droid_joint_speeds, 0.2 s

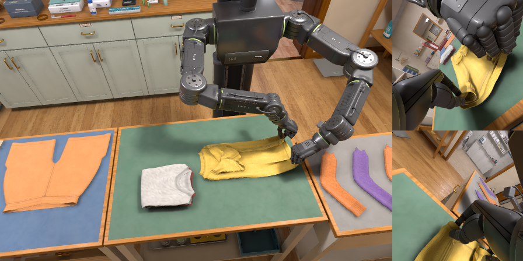R joints 83 14 -99 95 80 -47 -6, 451 105 851, 10 -8 -99, 4 100 -8, 0, tips 12 28 105, 14 41 105, 5 38 53, -8 36 47, -18 35 43. L joints 80 40 -96 79 125 -44 -73, 577 106 852, 17 -14 -98, -1 99 -14, 0, tips 12 -31 106, 15 -43 105, 5 -38 54, -9 -36 48, -19 -35 43. Torso joints 672. Base. Camera 1080 -286 1695, -64 3 -77, 9 99 -4

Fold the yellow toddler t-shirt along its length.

[-0.10, -0.12, -0.04, -0.14, -0.09, 0.06, 0.01, 1.00, 0.000, 0.000, 0.000, 0.000, 0.000, 0.000, 0.000, 0.000, 0.000, 0.000, 0.000, 0.000, 0.000, 0.000, 0.000, -0.14, 0.07, 0.04, -0.01, 0.00, 0.09, -0.14, 1.00, 0.000, 0.000, 0.000, 0.000, 0.000, 0.000, 0.000, 0.000, 0.000, 0.000, 0.000, 0.000, 0.000, 0.000, 0.000, 0.000, 0.000, 0.000, 0.00]
